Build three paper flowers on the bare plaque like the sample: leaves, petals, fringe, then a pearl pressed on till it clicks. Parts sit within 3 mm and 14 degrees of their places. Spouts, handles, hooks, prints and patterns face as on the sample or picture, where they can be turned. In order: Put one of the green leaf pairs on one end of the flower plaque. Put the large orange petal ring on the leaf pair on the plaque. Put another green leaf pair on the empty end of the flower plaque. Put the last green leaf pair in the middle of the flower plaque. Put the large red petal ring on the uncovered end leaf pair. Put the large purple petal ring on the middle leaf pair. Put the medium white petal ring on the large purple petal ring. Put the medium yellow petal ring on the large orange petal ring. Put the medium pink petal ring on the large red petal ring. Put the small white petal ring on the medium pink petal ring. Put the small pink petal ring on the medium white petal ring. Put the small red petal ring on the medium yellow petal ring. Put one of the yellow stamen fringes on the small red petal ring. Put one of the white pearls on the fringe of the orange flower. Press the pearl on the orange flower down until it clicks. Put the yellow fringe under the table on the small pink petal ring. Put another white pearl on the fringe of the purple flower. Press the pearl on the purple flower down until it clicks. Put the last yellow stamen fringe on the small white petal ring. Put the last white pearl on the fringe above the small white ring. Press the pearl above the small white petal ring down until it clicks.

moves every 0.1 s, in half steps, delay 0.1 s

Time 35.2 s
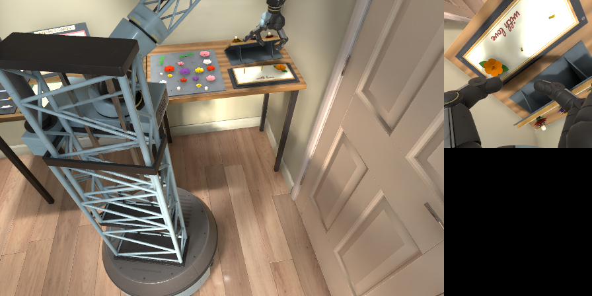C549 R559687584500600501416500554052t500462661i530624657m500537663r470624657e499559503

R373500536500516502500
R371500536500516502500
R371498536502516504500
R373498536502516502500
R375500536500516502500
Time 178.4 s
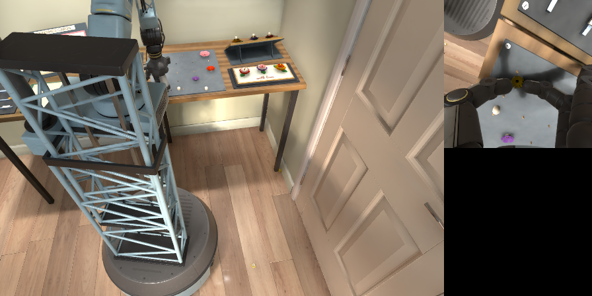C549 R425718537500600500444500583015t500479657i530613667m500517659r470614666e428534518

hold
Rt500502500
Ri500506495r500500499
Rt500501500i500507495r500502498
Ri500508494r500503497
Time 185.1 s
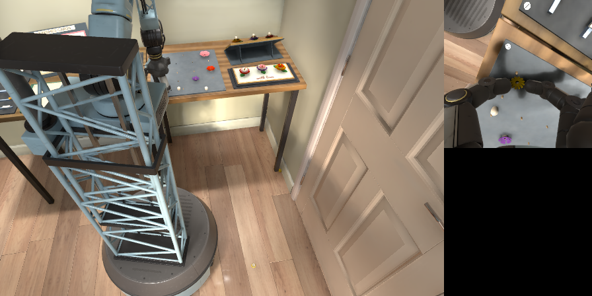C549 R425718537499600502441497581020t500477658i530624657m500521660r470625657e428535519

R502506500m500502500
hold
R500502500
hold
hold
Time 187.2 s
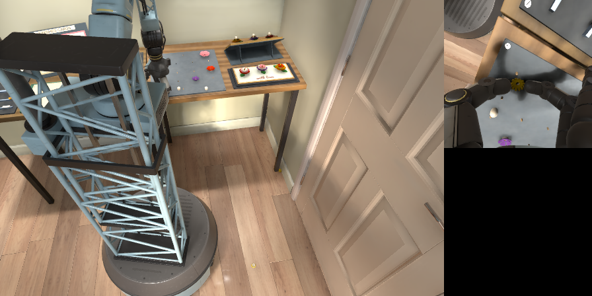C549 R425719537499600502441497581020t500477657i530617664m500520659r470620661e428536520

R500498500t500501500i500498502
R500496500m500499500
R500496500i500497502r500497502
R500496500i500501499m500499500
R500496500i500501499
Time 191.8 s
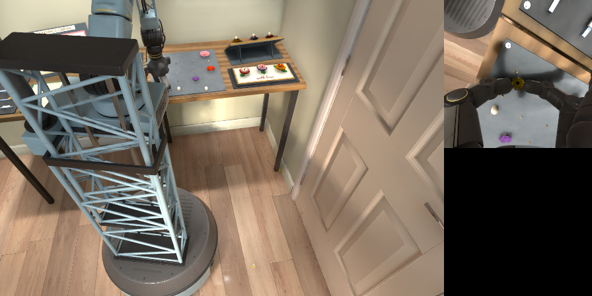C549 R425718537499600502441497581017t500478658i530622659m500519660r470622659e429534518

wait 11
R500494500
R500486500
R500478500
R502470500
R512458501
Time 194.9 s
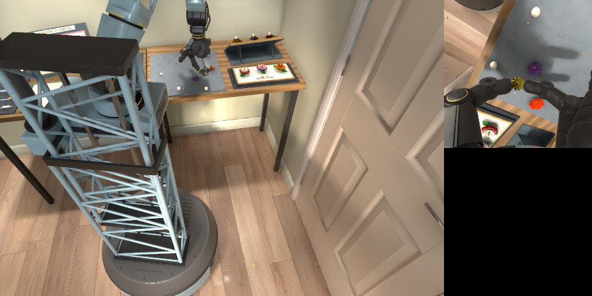C549 R473702551498600502437497577017t500478658i530622659m500519660r470622659e470530498

R574500521502498500500
R576500521502496498500
R576498521
R574500523500498500500
R574500523500496500500
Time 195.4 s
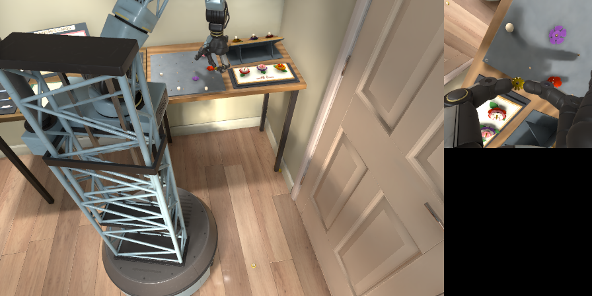C549 R495702557499600502434497575017t500478658i530622659m500519660r470622659e483536494

R574500521
R576500521500498498500
R574500523500498500500
R574500523500496500500
R574500521
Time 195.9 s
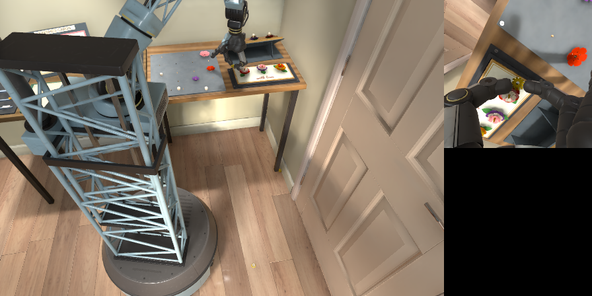C549 R516702563498600502432498573017t500478658i530622659m500519660r470622659e494544493

R576500521502498498500
R574500523502496498500
R574500521
R574500523500498498500
R574500523500498500500
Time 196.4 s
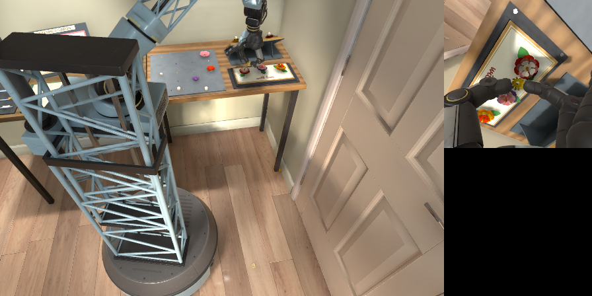C549 R534702569498600502430497571017t500478658i530622659m500519660r470622659e503553492

R574500523500496500500
R576500521
R574500523502496498500
R572500522
R572502520500498498500
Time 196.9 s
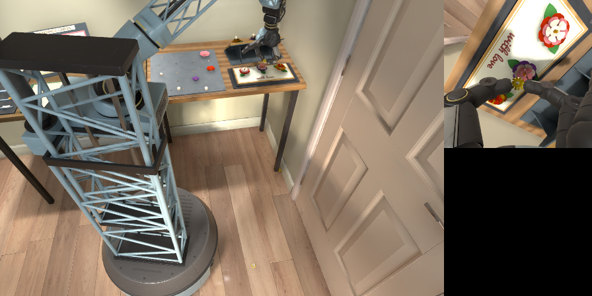C549 R557702575498600502428497569017t500478658i530622659m500519660r470622659e511565493

R568502518500498498500
R558504517500498498500
R547504513
R537504512
R523504507
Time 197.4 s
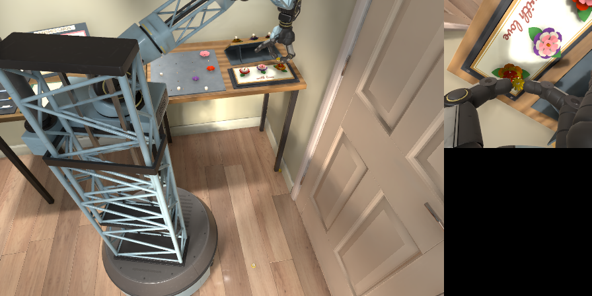C549 R574703580498600502426497568017t500478658i530622659m500519660r470622659e516579496

R512506503
hold
R502500500
hold
R500500500
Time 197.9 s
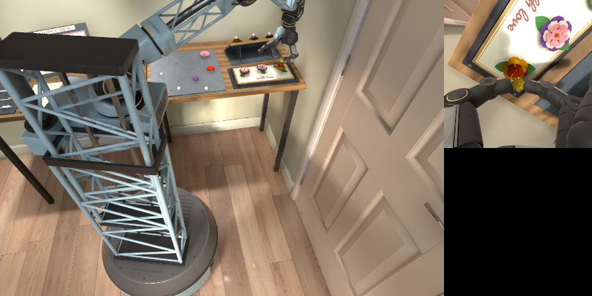C549 R577704581498600502426497568017t500478658i530622659m500519660r470622659e517583497

hold
R498504496500498500500
R499508490500496500500
R499512488
R499514492500498502500
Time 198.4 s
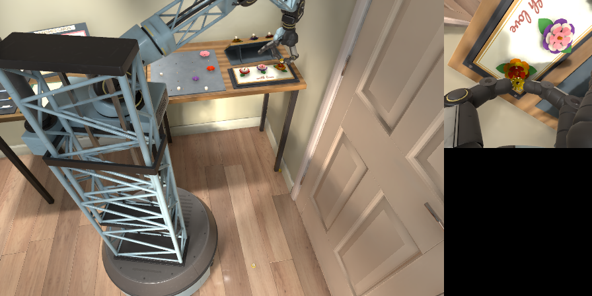C549 R577705580498600502425498567017t500478658i530622659m500519660r470622659e518582496

R498514496
R500514500500498500500
R498514500
R498514500
R500514500
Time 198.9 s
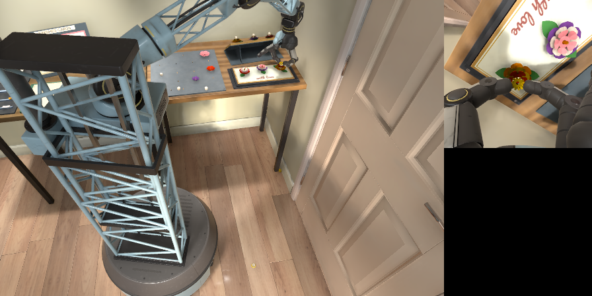C549 R577709579498600502424497565017t500478658i530622659m500519660r470622659e519584496

R500512500
R500508500
hold
hold
hold
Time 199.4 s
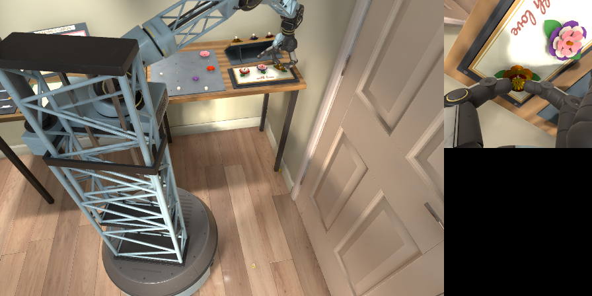C549 R577711579498600502424497565017t500478658i530622659m500519660r470622659e519586497

Rt500499500m500501500
Rt500497500i500501499m500503500r500502499
Rt500495500i500502498m500505500r500503498
Rt500495500m500506500
Rr500501499
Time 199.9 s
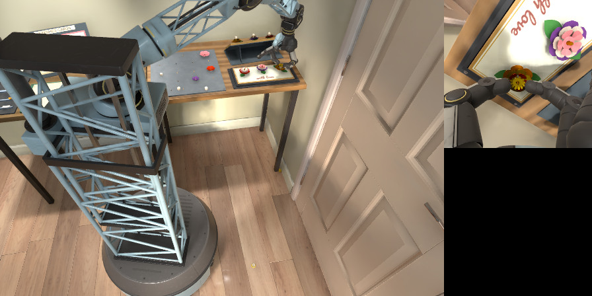C549 R577711579498600502424497565022t500476658i530623658m500521660r470624658e519586496

hold
hold
hold
R500492500
R500478500
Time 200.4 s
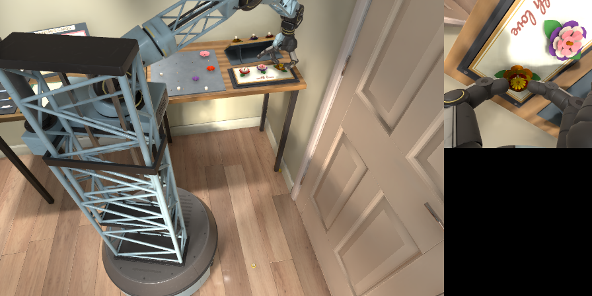C549 R577711579498600502424497565029t500473658i530624657m500526660r470625657e519586496

R479464492500502500500
R444456478
R412462464500504500500
R392478456500506500500e467404472
R383494452498506500500e462414478
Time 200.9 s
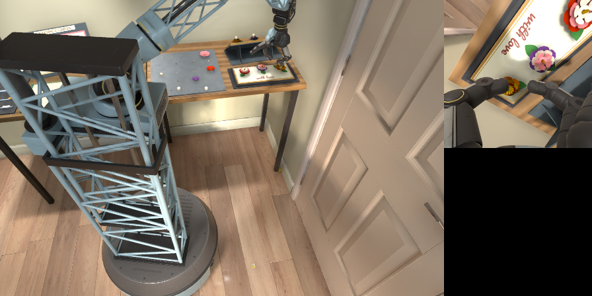C549 R564702574499600502426498567029t500473658i530624657m500526660r470625657e515570492

R379498452498506500500
R375498452498506502500
R375498450498508502500
R377500450498508502500
R375500450498506502500
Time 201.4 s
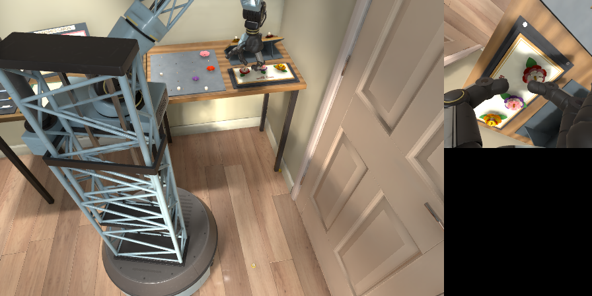C549 R530702560500600501431499572029t500473658i530624657m500526660r470625657e501548489

R375500450498506502500
R377500450498508502500
R377502452498506500500
R381506452498506500500
R392516458498506502500
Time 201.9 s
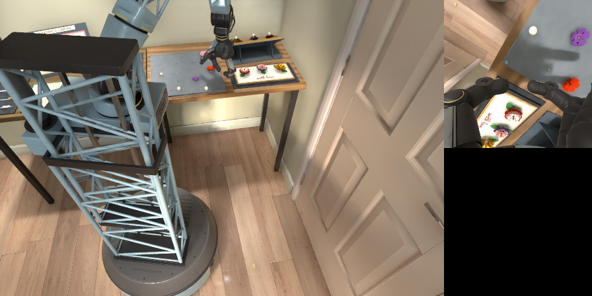C549 R500702548500600501435500576029t500473658i530624657m500526660r470625657e483533491

R417534466498504502500
R448544480
R475538491
R492524497
R498510498
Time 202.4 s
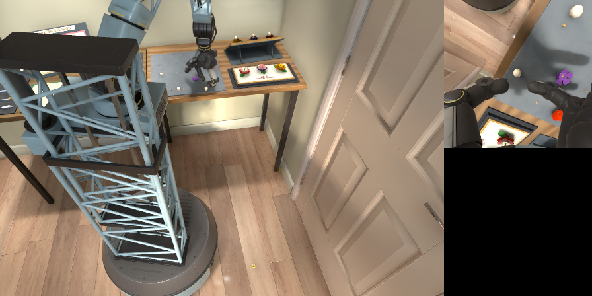C549 R481711540500600500437500578029t500473658i530624657m500526660r470625657e473533500

hold
hold
hold
R500510500500502500500t500505500m500497500
R498520498t500507500m500495500
R498524498t500506500
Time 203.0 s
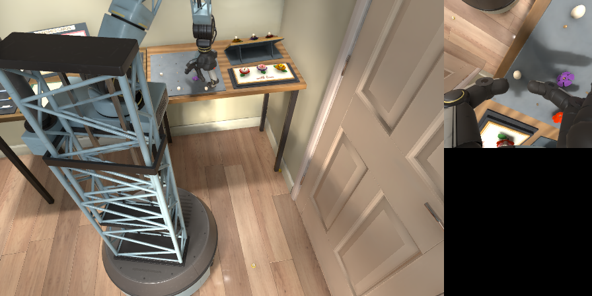C549 R480713540500600500438500578028t500474658i530624657m500525660r470625657e473535501

R498522500m500495500
R500516500t500499500i500500501m500499500r500499501
R500510500i500496503m500499500r500497502
Rt500501500i500501500m500498500r500500499
Rt500500499i500499501r500499500
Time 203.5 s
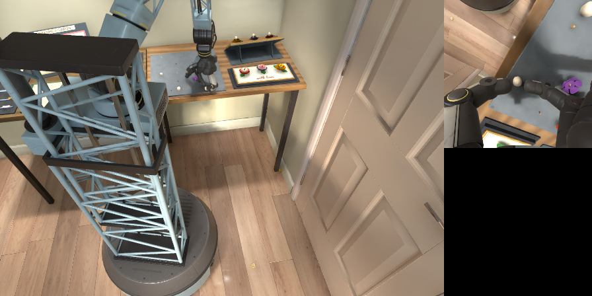C549 R480718540500600500438500578019t500478658i530624658m500520660r470624658e474538505

Ri500498502r500498502
Ri500501499r500502499
Rt500502500i500498502m500498499r500498502
R500500502i500503498m500497501r500502498
R502500502t500504501m500496501
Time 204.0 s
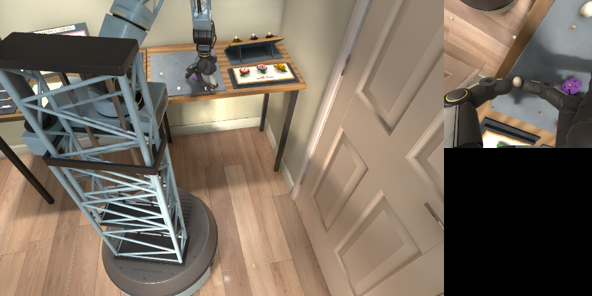C549 R480718540500600500438500578016t500478657i530623659m500518660r470623658e474538505

Rt500504501m500496501
Rt500504501m500495500
Rt500504500m500494500
Rt500500499m500499499
Rt500501498i500499500m500497497r500496503
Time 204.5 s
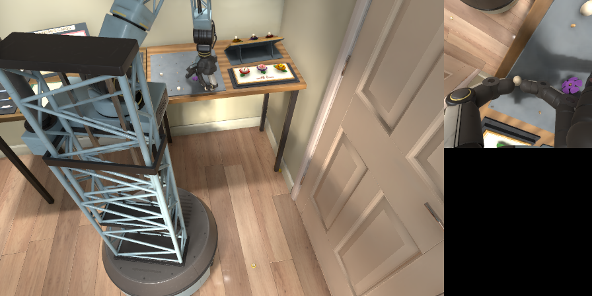C549 R480718540500600500438500578008t500482659i530623658m500514661r470624657e474538505

Ri500497502m500497497r500494505
Rt500503498i500496503m500496498r500494505
R500492500t500503499i500499501m500496499r500495504
R500482500i500501499r500495504
R502466500r500494504
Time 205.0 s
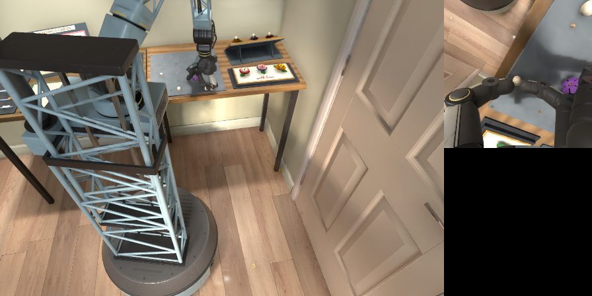C549 R480717540500600500438500578008t500482658i530615665m500513660r470618662e474538505

R508452503
R538440516500496500500i500498501r500495503
R573440530500494500500i500496503
R600460542500494500500
R613484547500492500500i500496503r500499501
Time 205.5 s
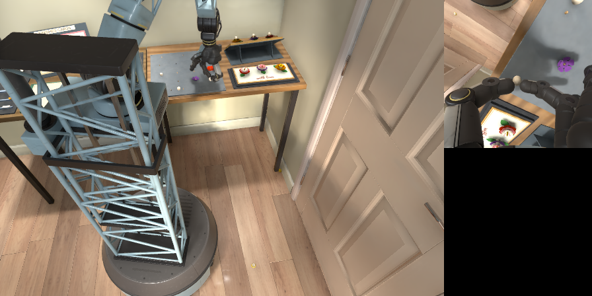C549 R488704543500600500436500577007t500482658i530615665m500513661r470611667e477531494

R619498552500490500500
R623500550500490500500
R621502550500490500500
R619502550502490500500
R621500550502492498500
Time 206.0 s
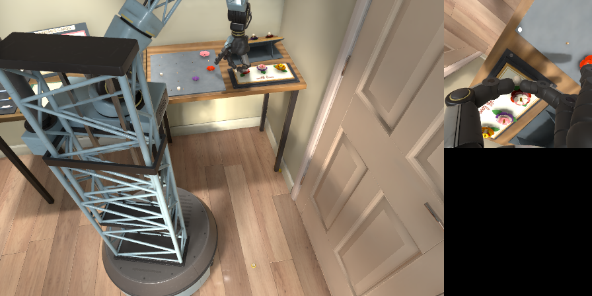C549 R520702557499600499429500571007t500482658i530611668m500513661r470610667e495543490

R621500550502492498500
R619500552502490498500
R619502550500490498500
R617500550500490498500
R611502549502492498500
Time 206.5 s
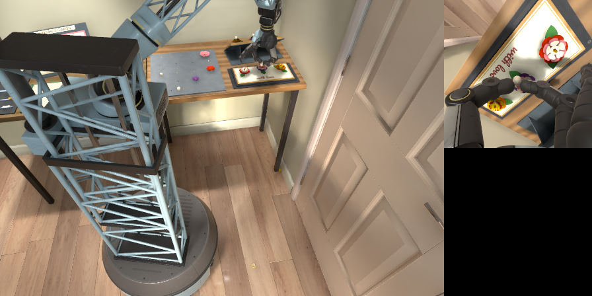C549 R550702569499600500424499565007t500482658i530611668m500513661r470610667e510561491

R596504541502494496500
R577506533500494496500
R550506524
R529508513
R511504505
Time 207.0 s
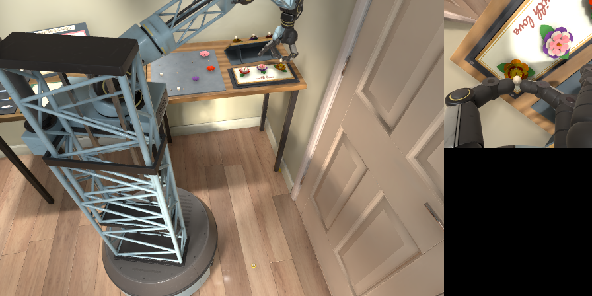C549 R577703580499600499420500559007t500482658i530611668m500513661r470610667e517582497

hold
hold
hold
R496504498
R493506495
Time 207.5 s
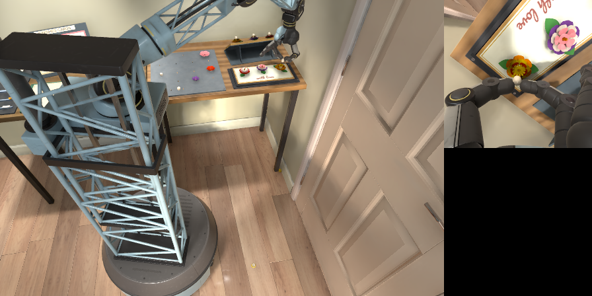C549 R579704581500600500420500560007t500482658i530611668m500513661r470610667e517583497

R493510495
R493510495
R494512495
R498510498
R500512500
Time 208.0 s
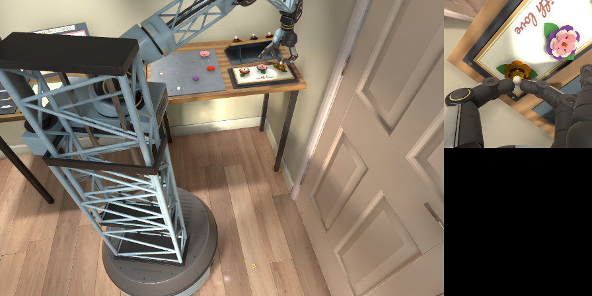C549 R577706580500600500420500559007t500482658i530611668m500513661r470610667e517583497

R500514502
hold
R500502500
hold
hold
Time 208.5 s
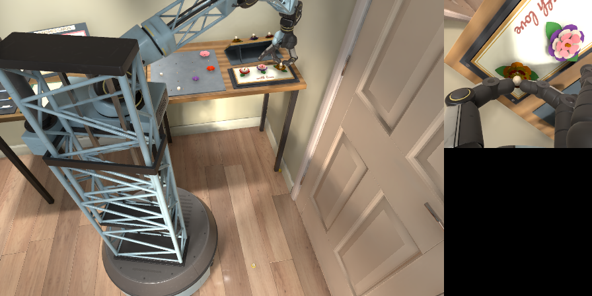C549 R577709580500600500420500560007t500482658i530611668m500513661r470610667e518584497

R500500500
R500502500t500501499m500498499
Rt500499500m500501500
R500498500
R500490498t500499500e505496491
R498484498t500498500i500501499m500502500r500501499e505492489
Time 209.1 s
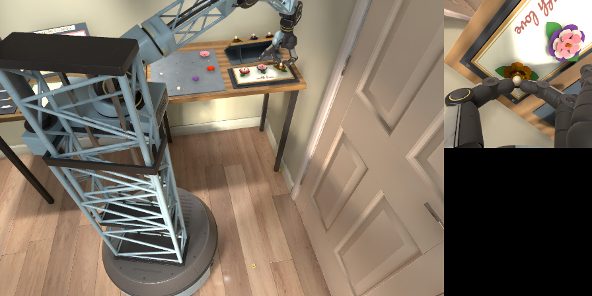C549 R577709580500600500420500559008t500482658i530611668m500513660r470610667e518584497

R500488498t500498500i500507495m500504500r500507495e501494494
Rt500499500i500510492r500510493e498498500
Ri500510492
Ri500507494r500507495
Rt500503500i500505495m500497500r500506495
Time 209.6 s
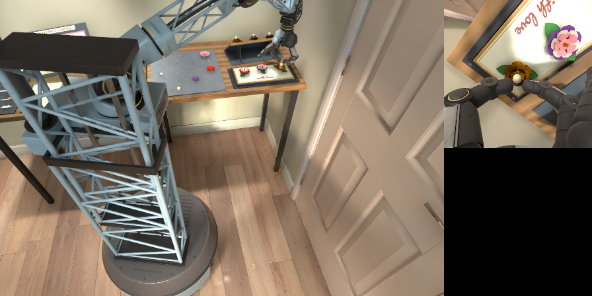C549 R577707580500600500420500559013t500480658i530619661m500517661r470619662e518583496

R498498500t500506500i500503497m500494500
hold
Rt500505500m500494500
R500500500t500504500m500494500
R500502500t500504500
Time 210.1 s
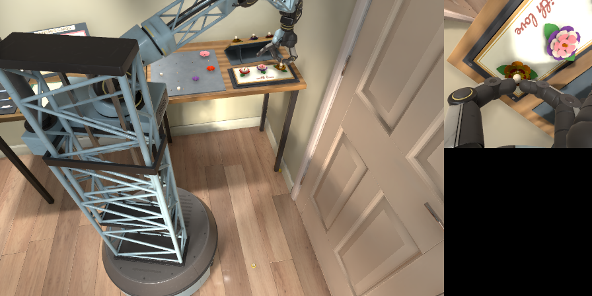C549 R577706580500600500420500559002t500486658i530624657m500512661r470625657e518583496

R500502500t500504499m500497499
R500504500t500501499m500496498r500500501
R500506500t500501498i500497503m500495497r500494505
R500508500i500496504r500493506
R500512500t500507496i500495505m500487493r500494505
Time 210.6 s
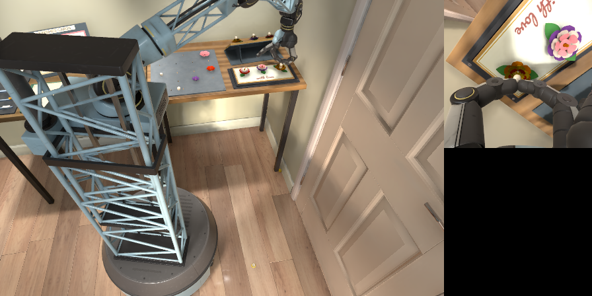C549 R577707580500600500420500560000t500488658i530624657m500508660r470624657e518584496

R500514500t500513492i500492506m500479486r500498501
R498516498t500516490i500492506m500475482r500498501
R498518498i500492506r500497502
R498518498t500515492i500492505r500498501
Ri500492505m500476484
